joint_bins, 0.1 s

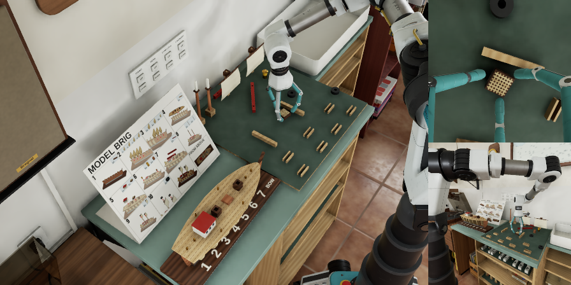R joints 70 90 -99 97 -93 68 54, 319 -519 847, -12 0 -99, -68 73 8, 52, tips 0 -32 200, 28 16 199, -28 16 200. Torso joints 438. Base. Camera 458 686 2112, 7 -64 -76, -100 -4 -6

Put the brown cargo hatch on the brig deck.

128 128 128 128 128 128 128 76 128 128 128 128 128 128 128 128 128 128 128 128 128
